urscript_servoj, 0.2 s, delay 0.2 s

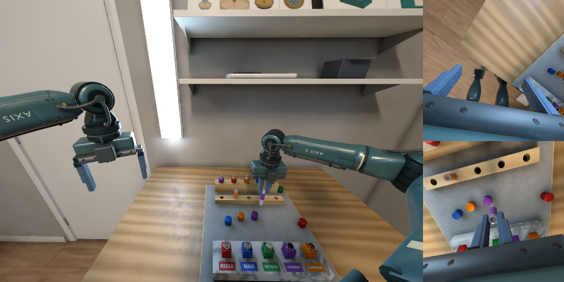R joints 99 76 -99 107 -88 89 -125, 414 -391 161, 1 -1 -100, -42 -91 0, 15. L joints 110 19 -91 79 -72 99 -119, 492 62 304, 0 0 -100, 0 -100 0, 110. Torso joints 434. Base. Camera 114 -38 547, 84 -37 -40, -41 -91 0
servoj([1.7269, 1.3264, -1.7213, 1.8630, -1.5431, 1.5565, -2.1731]) # right
rq_move(220) # right
servoj([1.9193, 0.3321, -1.5927, 1.3761, -1.2623, 1.7229, -2.0777]) # left
rq_move(0) # left
set_torso([0.434])
set_base([0.000, 0.000, 0.0000])

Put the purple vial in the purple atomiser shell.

servoj([1.7249, 1.5600, -1.6751, 2.2042, -1.5418, 1.6096, -2.0613]) # right
rq_move(234) # right
